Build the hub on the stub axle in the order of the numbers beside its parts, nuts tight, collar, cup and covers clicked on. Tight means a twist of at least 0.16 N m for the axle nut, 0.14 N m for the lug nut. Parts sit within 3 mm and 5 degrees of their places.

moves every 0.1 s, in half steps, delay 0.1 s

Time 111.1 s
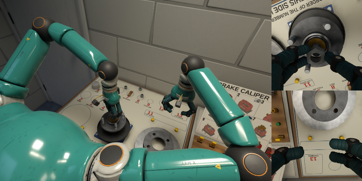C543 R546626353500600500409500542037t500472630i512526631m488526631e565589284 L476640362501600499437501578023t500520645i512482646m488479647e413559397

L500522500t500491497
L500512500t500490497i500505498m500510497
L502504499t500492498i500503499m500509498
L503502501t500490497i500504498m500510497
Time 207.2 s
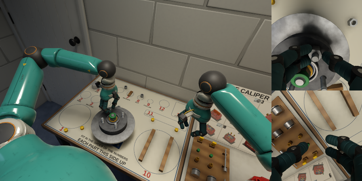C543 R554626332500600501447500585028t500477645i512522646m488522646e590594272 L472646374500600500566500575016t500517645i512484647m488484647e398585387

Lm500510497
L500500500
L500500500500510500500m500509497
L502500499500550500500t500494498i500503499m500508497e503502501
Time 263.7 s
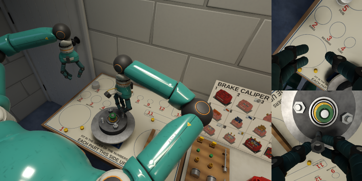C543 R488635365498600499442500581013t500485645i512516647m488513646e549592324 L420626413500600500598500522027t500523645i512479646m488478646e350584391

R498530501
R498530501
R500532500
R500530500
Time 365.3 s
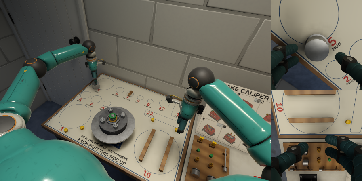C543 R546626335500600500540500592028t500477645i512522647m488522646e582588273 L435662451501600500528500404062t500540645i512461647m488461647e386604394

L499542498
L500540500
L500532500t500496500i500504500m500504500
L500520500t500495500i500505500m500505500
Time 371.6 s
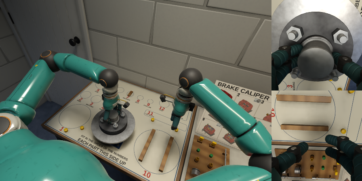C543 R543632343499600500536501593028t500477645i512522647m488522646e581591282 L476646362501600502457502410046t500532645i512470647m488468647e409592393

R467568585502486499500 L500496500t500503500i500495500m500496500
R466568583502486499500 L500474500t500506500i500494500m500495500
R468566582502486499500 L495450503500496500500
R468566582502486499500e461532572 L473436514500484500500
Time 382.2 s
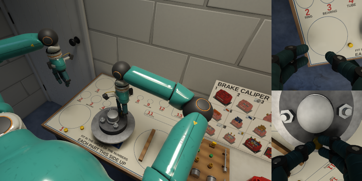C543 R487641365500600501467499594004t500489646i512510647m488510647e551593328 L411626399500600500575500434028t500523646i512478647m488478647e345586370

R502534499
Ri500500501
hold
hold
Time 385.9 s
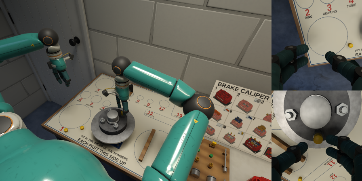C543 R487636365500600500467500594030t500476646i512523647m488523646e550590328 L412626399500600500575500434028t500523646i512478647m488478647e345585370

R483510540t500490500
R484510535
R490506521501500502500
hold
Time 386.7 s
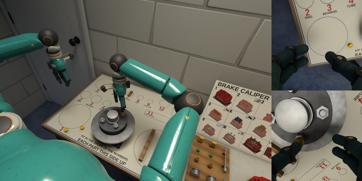C543 R484638374500600500467500594052t500465646i512534647m488534646e544592332 L412626399500600500575500434028t500523646i512478647m488478647e345585370

R503518501
R503524501
R501530502
R502534504502500499500
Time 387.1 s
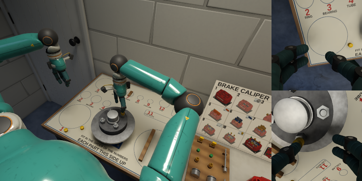C543 R484640374500600500467500594052t500465645i512534647m488534646e545593332 L411626399500600500575500434028t500523646i512478647m488478647e345585370

R502536504
hold
Rt500501502
R503532501505500502500t500501503
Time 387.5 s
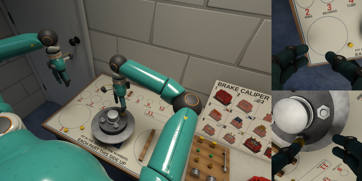C543 R484640374501600498466502594052t500465644i512534647m488534646e544593333 L411626399500600500575500434028t500523646i512478647m488478647e345585370

hold
hold
R502536504t500500503
R502540504
hold
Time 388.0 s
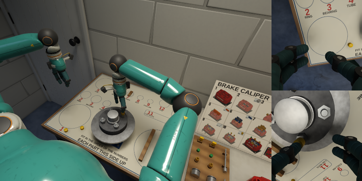C543 R484640374501600497466503594052t500465645i512534647m488534646e543593333 L411626399500600500575500434028t500523646i512478647m488478647e345585370

Rt500500503
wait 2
R501528502
R501516502t500499502
R501506502
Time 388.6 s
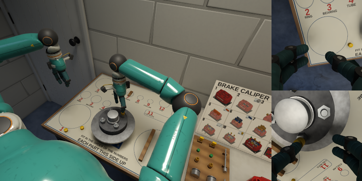C543 R484640374501600497466503594052t500465646i512534647m488534646e543593333 L411626399500600500575500434028t500523646i512478647m488478647e345586370

R501496502
R502494504
R501498506t500500499
R498500505
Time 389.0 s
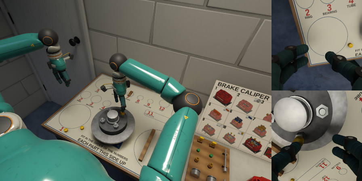C543 R484639374500600499466501594053t500464648i512534647m488534646e544592333 L412626399500600500575500434028t500523646i512478647m488478647e345586370

R497504504t500500498
R499512503t500500499
R500520500
R500528500
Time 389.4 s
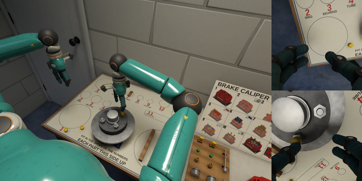C543 R484639375500600500466500594052t500465645i512534647m488534646e544593333 L411626399500600500575500434028t500523646i512478647m488478647e345585370

R501536502
R501534502
hold
hold
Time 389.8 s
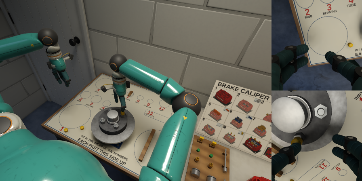C543 R484640375501600498466502594051t500465644i512534647m488534646e543593333 L411626399500600500575500434028t500523646i512478647m488478647e345585370

Rt500499502
hold
Rt500499503
hold
R502532499
R501532497t500499503
R503532496t500498503
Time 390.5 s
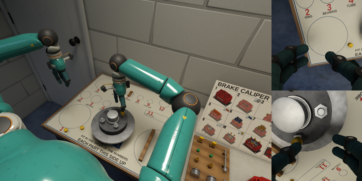C543 R484640375501600498466502594051t500466645i512534647m488534646e543593333 L411626399500600500575500434028t500523646i512478647m488478647e345585370

R503530496
Rt500496503
Rt500495503
Rt500494503
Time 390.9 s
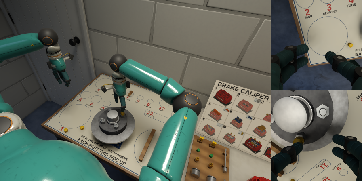C543 R484640374501600498466502594049t500468645i512534647m488534646e543593333 L411626399500600500575500434028t500523646i512478647m488478647e345586370

Rt500493502
Rt500493502 L505502502
R501522502t500493502e509502495 L525508492
R499510503t500493502 L551518481
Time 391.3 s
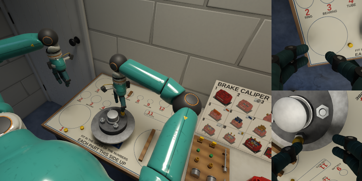C543 R484640374501600498466502594050t500467646i512534647m488534646e543593333 L412626399500600500575500434028t500523646i512478647m488478647e345586370

R501502502t500493502 L575526470e546496537
R504494498t500503500i500496500m500496500 L588530461
R522486486t500512499i500488500m500488500 L578524464
R543480473t500507498i500497500m500497500 L554518474
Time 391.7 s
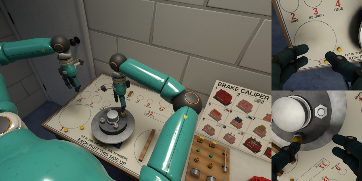C543 R484639374501600499466501594054t500463647i512533647m488533646e544592333 L427631393500600500575500434028t500523646i512478647m488478647e355585378

R566482457t500521493i500485496m500486497 L528510488
R585482447t500505499i500495500m500495500 L507504496
R596482441m500496501
R597484439t500506499i500495499m500495499e576490416 L500500500
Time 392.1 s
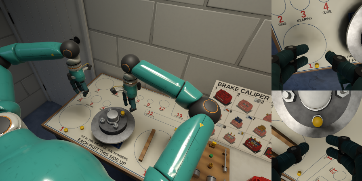C543 R498635366500600501467500594024t500481643i512521645m488522645e557591323 L434633389500600500575500434028t500523646i512478647m488478647e361586382

R597484439t500523491i500482494m500482494
R597484439498500501500t500498501i500501500m500501500
R598486438i500506502
R597482439
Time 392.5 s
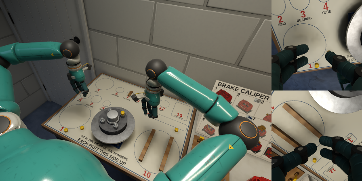C543 R520631352500600501467499594003t500492640i512511643m488512643e573589303 L434633389500600500575500434028t500523646i512478647m488478647e361585382

R595482440
R590484442
R573488453
R551492469
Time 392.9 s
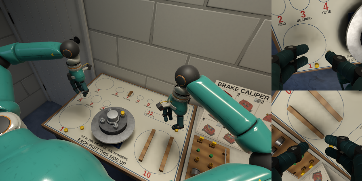C543 R541627339500600501467499594027t500477645i512521646m488522646e581589280 L434633389500600500575500434028t500523646i512478647m488478647e361586382

R526496484
R507500496
hold
hold
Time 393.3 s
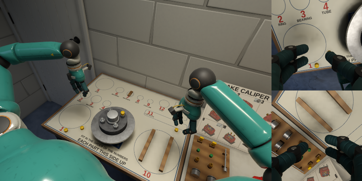C543 R548626334500600500467500594028t500477645i512521646m488522646e582589272 L434633389500600500575500434028t500523646i512478647m488478647e361586382

R500500500 B499499500
B491496500
B477492500
B464487500
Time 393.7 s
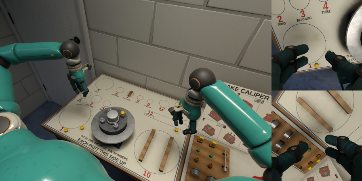C543 R548626334500600500467500594028t500477645i512521646m488522646e582589271 L434634389500600500575500434028t500523646i512478647m488478647e361586380

B456484500
B458484500
B467487500
B483493500
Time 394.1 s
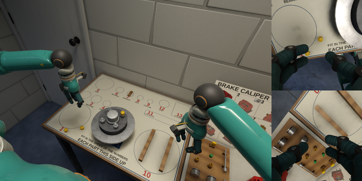C543 R546626314501600500467500594028t500477645i512521646m488522646e581589253 L432633369500600501575500434028t500523646i512478647m488478647e359586362

hold
hold
hold
hold
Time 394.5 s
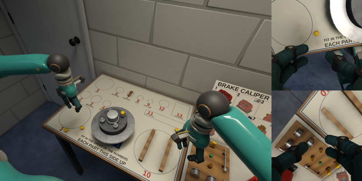C543 R545626310501600500467500594028t500477645i512521646m488522646e580589248 L432634365500600500575500434028t500523646i512478647m488478647e359586357

hold
hold
hold
L500530500500512500500
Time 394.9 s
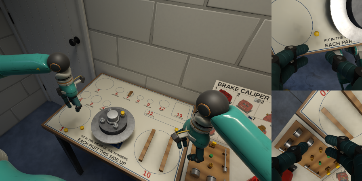C543 R545626310501600500467500594028t500477645i512521646m488522646e580589248 L432633365500600500575500434028t500523646i512478647m488478647e359586358

L500564500500526500500
L500594500500536500500
L500610500500544500500
L499596498500538500500
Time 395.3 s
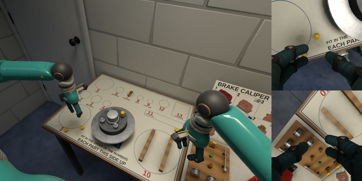C543 R545626310501600500467500594028t500477645i512521646m488522646e580589248 L432643365500600500566500425028t500523646i512478647m488478647e358590359

L499568498499528498500e502520504
L500536500
L500510500500504500500
L500500500
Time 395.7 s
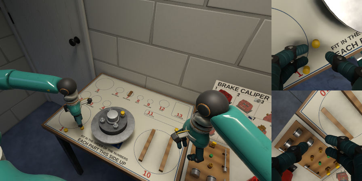C543 R545626310501600500467500594028t500477645i512521646m488522646e580589248 L432662365500600500545500411028t500523646i512478647m488478647e358596360

hold
L500504500
L501526502
L501548502
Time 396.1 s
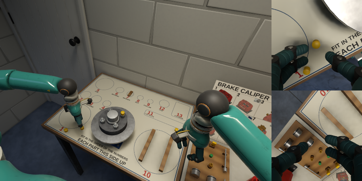C543 R545626310501600500467500594028t500477645i512521646m488522646e580589248 L432662365500600500544500410028t500523646i512478647m488478647e358596360

L501554502
L501548502502500499500t500496500i500504500m500505500
L500530500t500495500i500505500m500506500
L500512500t500495500i500505500
